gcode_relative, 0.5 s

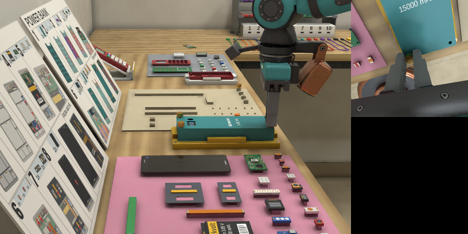R 604 -193 879, 0 0 -100, 12 -99 0, 12. Camera 605 818 1208, 18 -93 -31, -98 -19 1

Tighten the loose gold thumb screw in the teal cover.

G91 G1 X-0.4 Y0.0 Z0.0 A0.0 B0.0 C0.0 S27.3
